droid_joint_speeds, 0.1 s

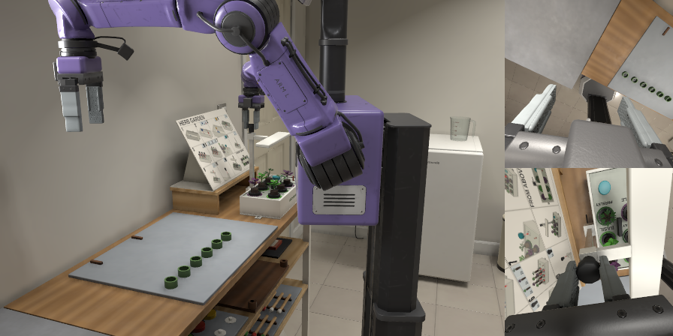R joints 108 95 97 56 -51 -140 -60, 296 -768 319, 2 0 -100, -95 30 -1, 32. L joints 154 13 22 69 15 -110 51, 545 219 484, 0 0 -100, 0 -100 0, 94. Torso joints 823. Base. Camera 155 1105 613, 7 -97 -24, -100 -7 -1

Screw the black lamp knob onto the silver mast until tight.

[-0.06, 0.04, 0.03, 0.08, -0.02, 0.03, 1.94, 0.74, 0.00, 0.01, 0.00, 0.00, 0.00, 0.00, 0.00, 0.00, 0.000, 0.000, 0.000, 0.00]
